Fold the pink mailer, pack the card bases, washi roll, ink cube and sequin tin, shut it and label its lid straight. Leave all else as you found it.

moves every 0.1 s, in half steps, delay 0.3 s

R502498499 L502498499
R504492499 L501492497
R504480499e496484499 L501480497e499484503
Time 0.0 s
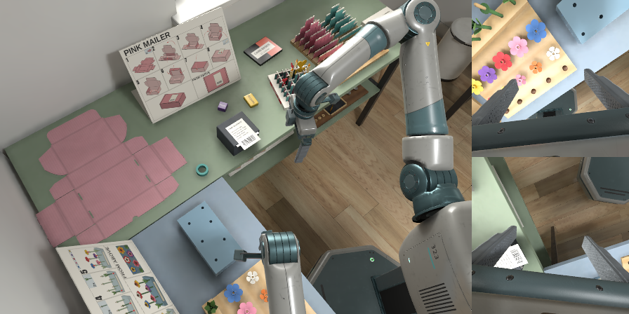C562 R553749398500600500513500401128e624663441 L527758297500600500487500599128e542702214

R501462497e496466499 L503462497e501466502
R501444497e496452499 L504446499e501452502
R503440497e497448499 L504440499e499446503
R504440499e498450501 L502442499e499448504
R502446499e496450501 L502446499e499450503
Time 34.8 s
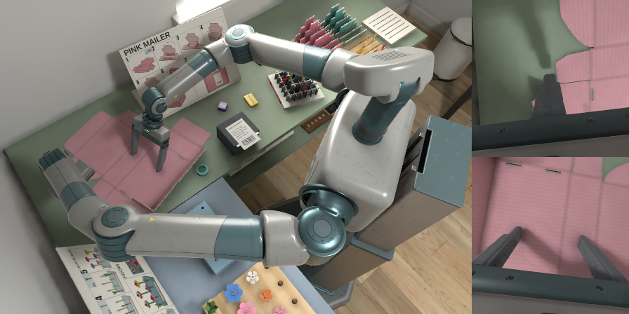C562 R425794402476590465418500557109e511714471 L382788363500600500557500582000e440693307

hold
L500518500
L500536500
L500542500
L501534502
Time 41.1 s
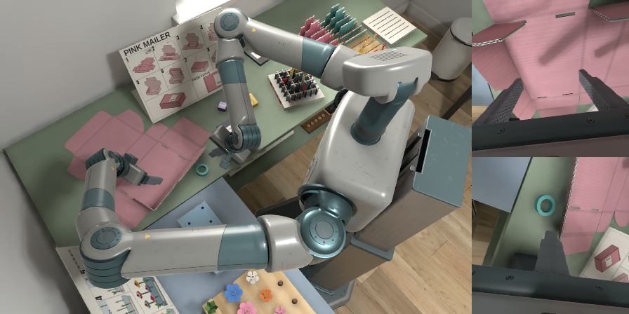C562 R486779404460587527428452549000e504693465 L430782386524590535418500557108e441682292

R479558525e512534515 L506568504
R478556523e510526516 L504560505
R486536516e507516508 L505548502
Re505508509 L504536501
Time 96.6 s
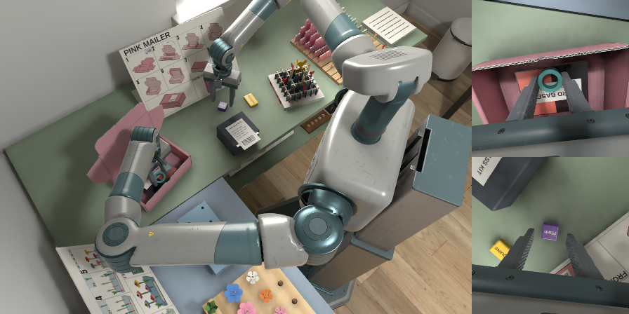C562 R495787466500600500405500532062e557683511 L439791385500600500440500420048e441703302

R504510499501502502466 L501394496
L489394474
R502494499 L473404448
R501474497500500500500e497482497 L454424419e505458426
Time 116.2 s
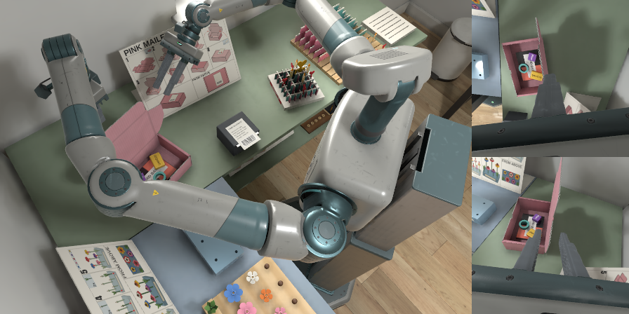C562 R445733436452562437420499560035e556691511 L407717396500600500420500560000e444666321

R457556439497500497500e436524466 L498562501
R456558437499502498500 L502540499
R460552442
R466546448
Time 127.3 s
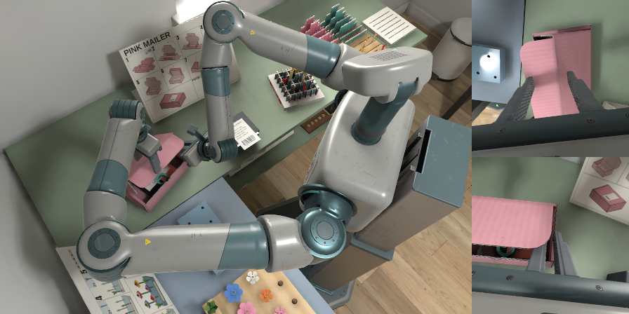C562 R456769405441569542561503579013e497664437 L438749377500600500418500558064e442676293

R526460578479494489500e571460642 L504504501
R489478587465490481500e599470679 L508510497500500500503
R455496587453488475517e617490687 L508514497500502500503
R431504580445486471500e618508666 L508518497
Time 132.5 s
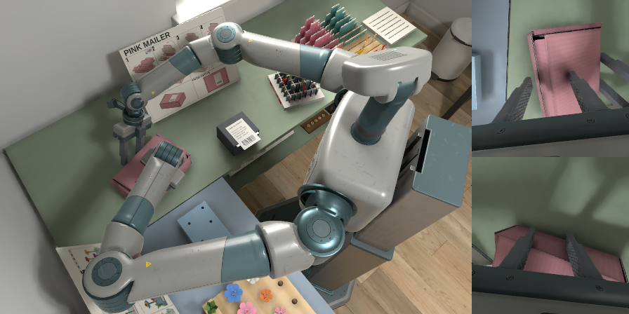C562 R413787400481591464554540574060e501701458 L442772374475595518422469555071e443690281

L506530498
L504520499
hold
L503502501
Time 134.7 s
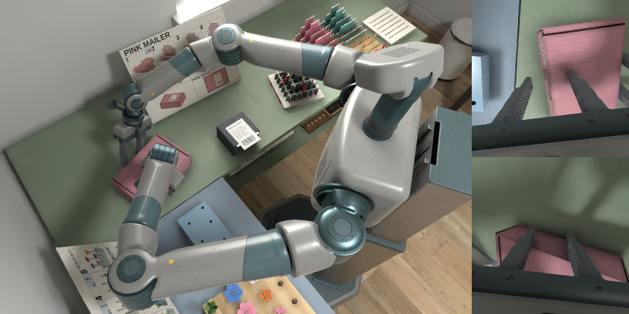C562 R414787399481591464554540574060e502702457 L444780372483598512420479556070e454693282

R487498547501510502500 L478498538501510502500 B490489520
R488498549500510500500 L476498539500510500500 B490488521
R487498552500512500500 L475498541500510500500 B490488522
R486498554500512500500 L473498542500510500500 B489488523
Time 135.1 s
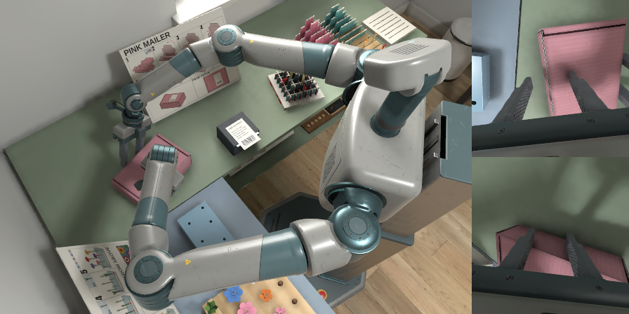C562 R413787399481591464554540574060e502702457 L444780372483598512420479556070e462693282

R486498554500512500500 L475498541501512502500 B489488523
R485496552500512500500 L475498541501512502500 B489487523
R486498554500512500500 L473498542500512500500 B489487523
R486498554500512500500 L473498544500510500500e491502546 B489487523
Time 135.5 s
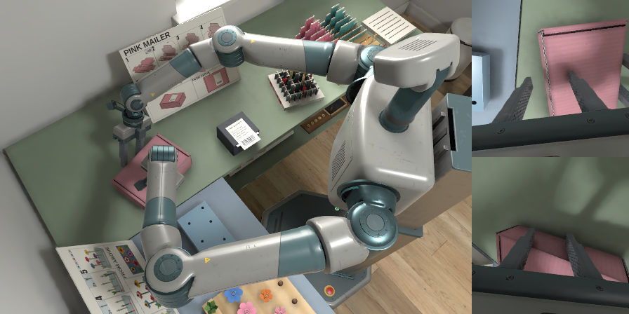C562 R414787399481591464554540574060e502702456 L444780372483598512419480555070e472694283

R486498556500512500500 L473498542500510500500e489502553 B489487523
R486496554500512500500 L473498542501512502500 B489487523
R485496552500512500500 L473498542501512502500 B489488523
R485498552500512500500 L475500541501512502500 B490488523
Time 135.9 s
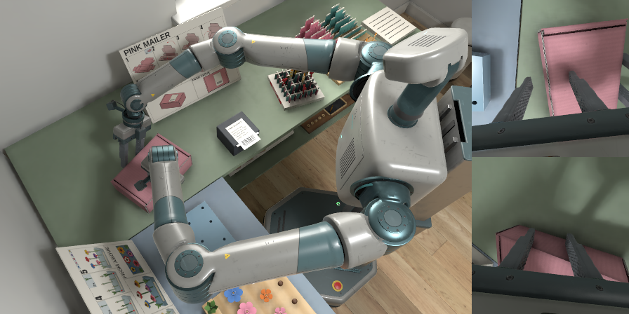C562 R414787399481591464554540574060e503703456 L444780372483598512419479555070e482694285

R486498550501510502500 L474498539500510500500 B490488522
R486498550501510502500 L474498539500510500500 B490488521
R486498550500510500500 L475498537500510500500 B490489521
R487496547500510500500 L478498538501510502500 B490489520
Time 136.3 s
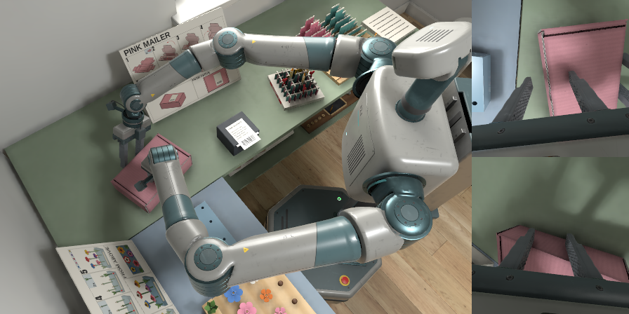C562 R413787398481591464554540574060e503703455 L444780372483598512420479556070e492694289

R489496545500510500500 L478498533501510502500 B491490519
R489496545500510500500 L480498533501510502500 B491490518
R489498540500510500500 L479498531500508500500 B492491517
R490498538500508500500 L481498530500508500500 B492491516
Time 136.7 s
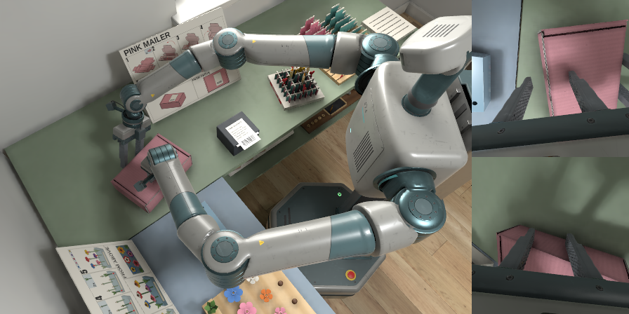C562 R413787398481591464553540574060e503704455 L444780372483598512419479555070e500695293

R491498535501508502500 L482498528500506500500 B493492515
R493498532500506500500 L485498524501506502500 B494493514
R494496530500506500500 L486498520501506502500 B494493512
R494498524500506500500 L487498517500506500500 B495494511
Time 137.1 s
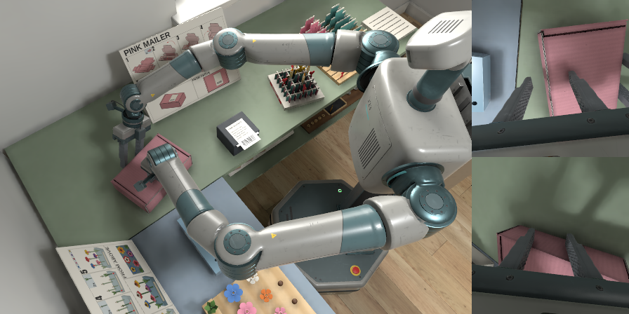C562 R413787398481591464554540574060e503704456 L444780372483598512419480556070e507697297

R497496522 L489498517500506500500 B496495509
R496498518501504502500 L493498515 B496496508
R497498516 L494500513 B496496507
R500496511500504500500 L496498508500502500500 B498497505
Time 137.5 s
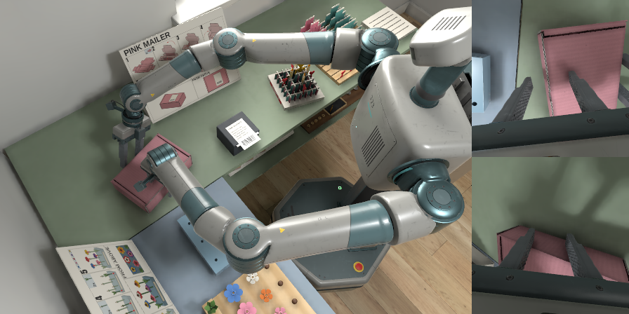C562 R413786398481591464554541574060e503704456 L444780372483598512419479556070e511697301

R501496508 L498498505 B499498503
hold
hold
R504496501
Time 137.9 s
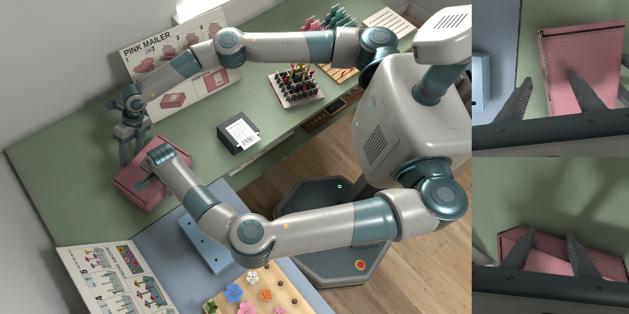C562 R413786399481591464554541574060e503704456 L444780372483598512419479556070e514698303

hold
hold
hold
R501464502 L504464499
R498428505 L504430501500498500496
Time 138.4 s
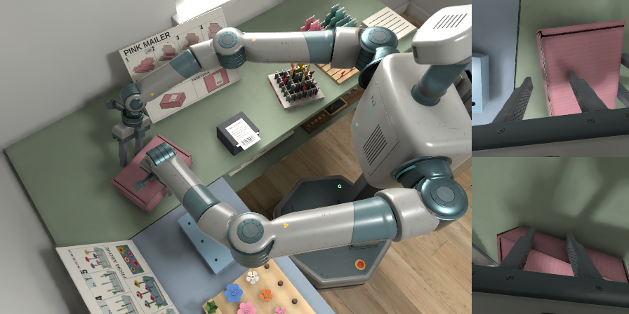C562 R413787399481591464554541574060e503704456 L444780372484598512420479556070e514698304

R494394506 L514396503506492498500
R495382508 L531390510512482491484
R492384507 L565414521529456481500
R494400506 L600446534544432469487
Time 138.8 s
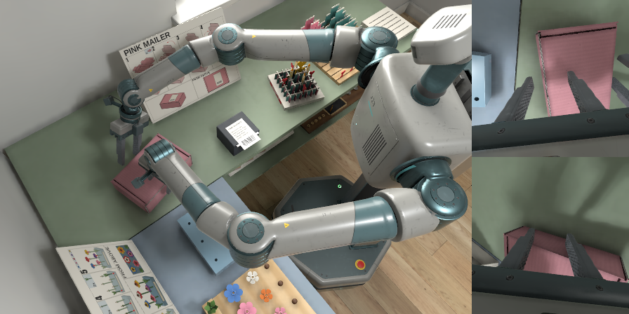C562 R412780400481591464554541574060e502701458 L444773372483598512419479555066e514695303

R497434503 L624470542553416459500
L633480545557410452494
L637486548556408443500e538552405
L639492549556410437500e542556410
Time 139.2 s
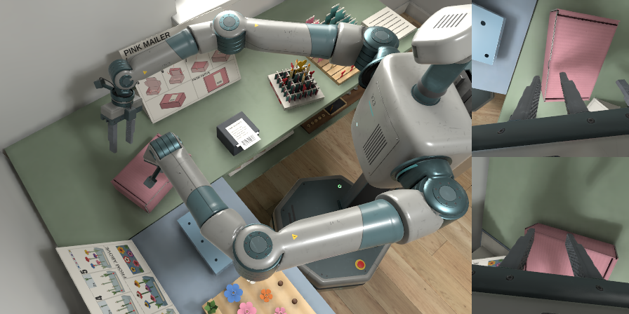C562 R410761401481591464554541574060e502691459 L456760377489596526405482526037e516689295

L639498549553416430500e543564420
L639504548551420424500
L637508548548426416500
L639514548546432411500
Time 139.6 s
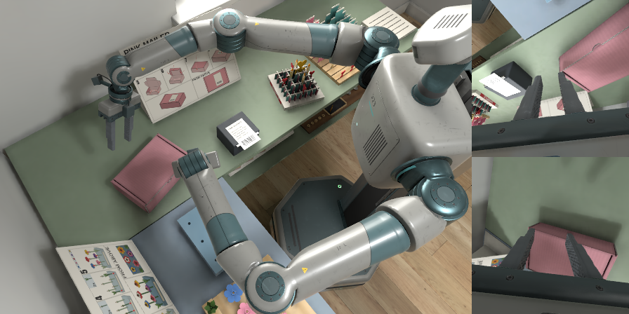C562 R410759401481591464554541574060e502689459 L479757385497585553406515471031e522696277

L638520546544438405500
L638524546543444401500e558604460
L635530545542448398500e561610469
L626538542539454403500e566616478
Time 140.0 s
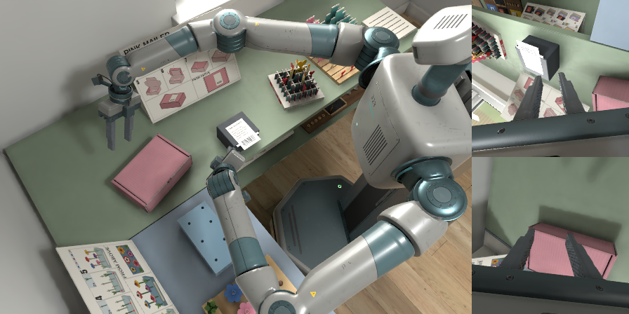C562 R410759401481591464554541574060e502689459 L502759394505565576446565447031e530709265

L596554529530466425500e562610490
L560562519519480453500
L531548510509492478500
hold
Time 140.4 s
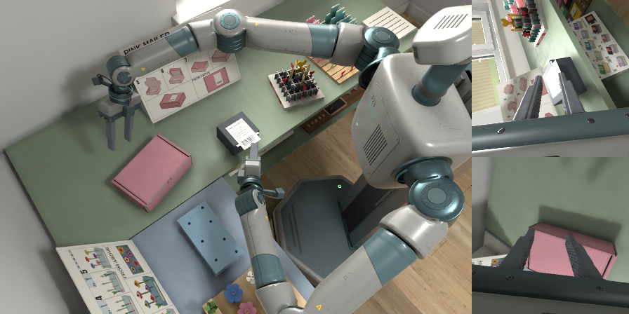C562 R410759401481591464554541574060e502689458 L525766401510540591509591460031e541726259

hold
L503500501
hold
hold
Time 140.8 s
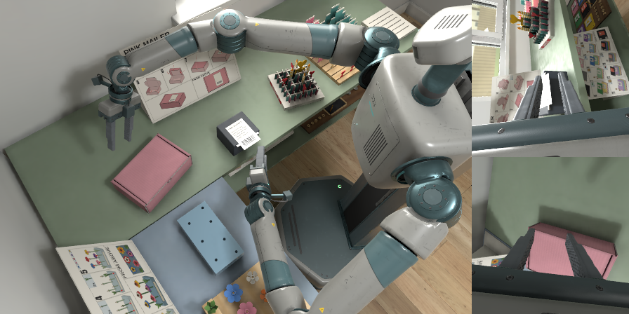C562 R410759401481591464554541574060e502689458 L530773403510532594525591466031e547738259

hold
L488506519
L475512537
L467516550
L465514551
L470508545
L475502537
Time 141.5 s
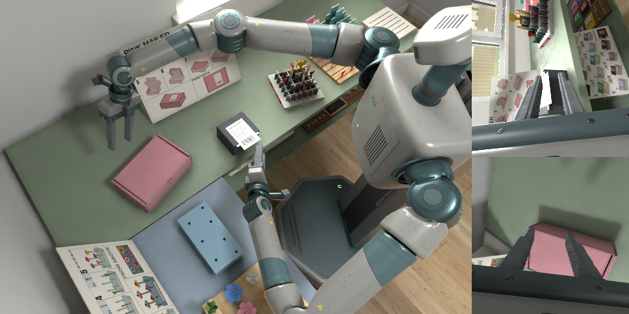C562 R410759401481591464554541574060e502689458 L528774405511532594525591466031e546739262

L485498523
L493498511
hold
hold
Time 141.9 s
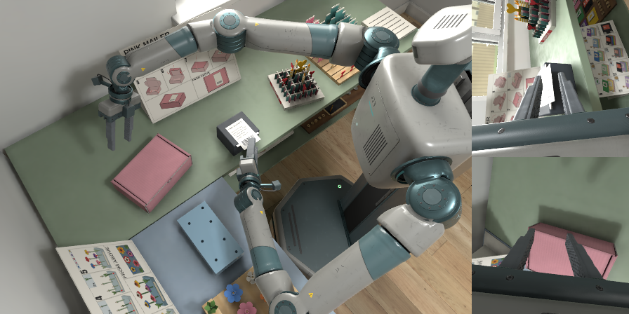C562 R410759401481591464554541574060e502689458 L522776413511532594525591466031e541742270

hold
L502498499500500500469
hold
hold
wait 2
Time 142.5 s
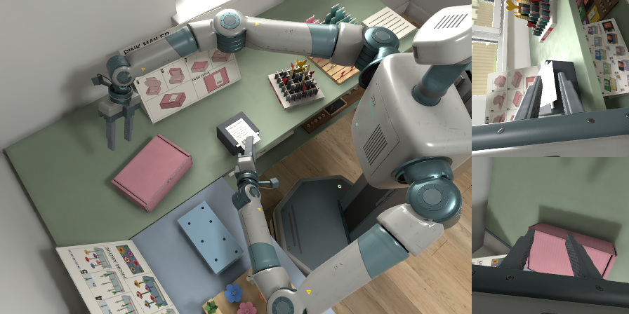C562 R410759401481591464554541574060e502689458 L521776415510533594525591466031e540742272

hold
hold
hold
L506510498
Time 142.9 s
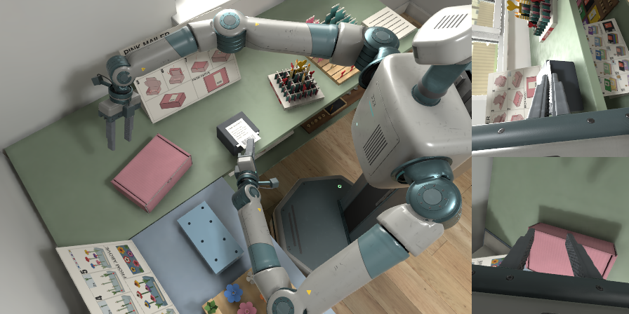C562 R410759401481591464554541574060e502689458 L521775415510532594525591467002e540742271

L511492490
L518468481
L524436472
L522410473
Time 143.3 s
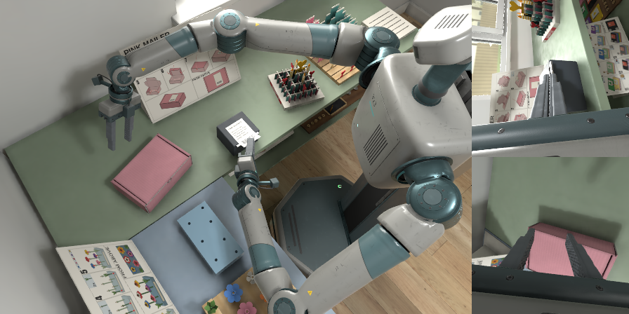C562 R410759401481591464554541574060e502689458 L521774415510531595524592468000e541743271

L520402478
L517408483
L511436490500500500500
L509468495
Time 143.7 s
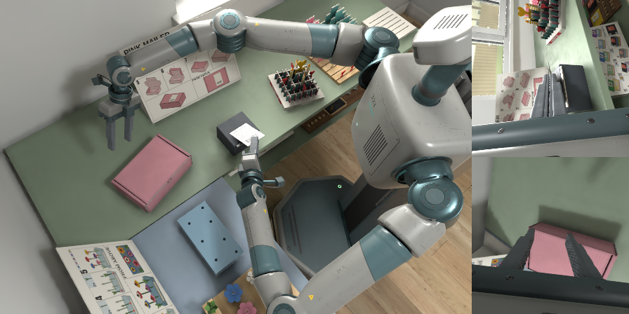C562 R410759401481591464554541574060e502689458 L524764411510532594525591466000e539733266

hold
hold
hold
R517496505508482504493 L473496495500498500500
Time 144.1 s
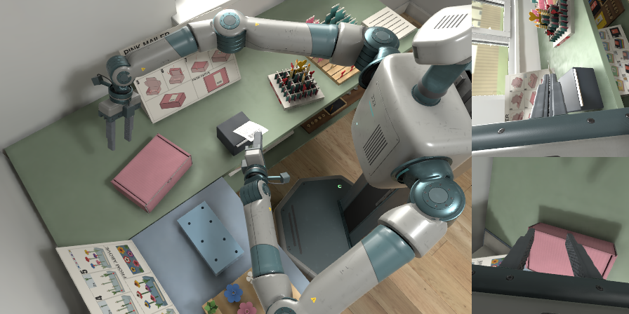C562 R410759401481591464554541574060e502689458 L525754409510533594525591466000e536723263

R529494509515460507483 L438494486500494500500
R543494514525436510500 L402494476500490500500
R554494519529418511493 L379494472500488500500
R561496521531408510500 L368494469500486500500
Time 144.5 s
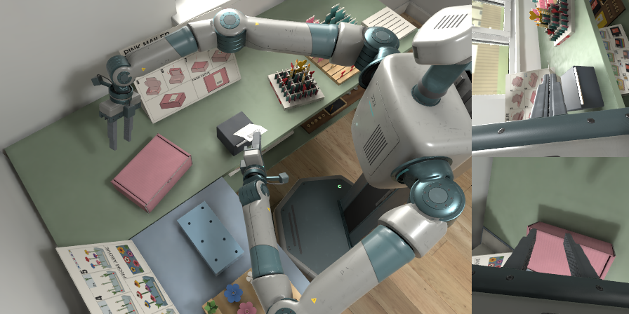C562 R411759402482592465549539578043e502689459 L523754408510533594525591466000e537723263

R563496522533402509495 L361492469500486500500
R566498523532400507500 L361494468500486500500
R564500524532400505500 L361496468500486500500
R561504522529400504500 L362498467500484500500
